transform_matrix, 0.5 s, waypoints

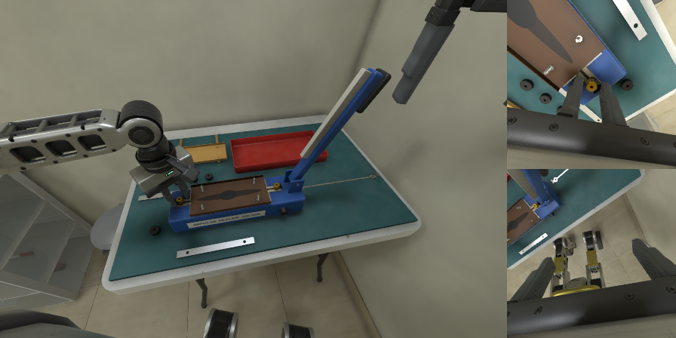R 358 -184 397, 0 0 -100, 0 -100 0, 110. L 355 237 107, 0 0 -100, -82 58 0, 25. Base. Head 9 47. Camera 119 13 495, 67 11 -73, 16 -99 0
right matrix: 1.000 0.000 0.000 0.358 0.000 -1.000 -0.001 -0.184 0.000 0.001 -1.000 0.397; gripper: 0.110
left matrix: -0.577 -0.817 0.000 0.355 -0.817 0.577 -0.001 0.237 0.001 0.000 -1.000 0.107; gripper: 0.025
base: 0.000 0.000 0.000
head: 0.159 0.818

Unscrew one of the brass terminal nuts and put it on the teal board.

left matrix: -0.985 0.171 -0.001 0.355 0.171 0.985 0.007 0.237 0.002 0.007 -1.000 0.107
head: 0.157 0.816
